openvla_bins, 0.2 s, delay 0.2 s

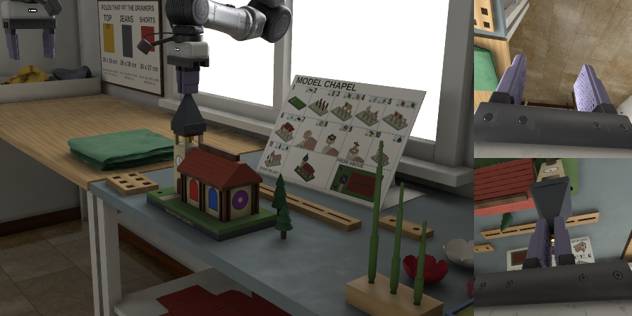R -111 -158 1305, -2 97 26, -60 -22 77, 8. L -434 -223 1221, -1 97 25, -80 15 -58, 62. Base. Camera 459, 1 -97 -26

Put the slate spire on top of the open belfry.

128 128 128 128 128 128 65 128 128 128 128 128 128 167 128 128 128
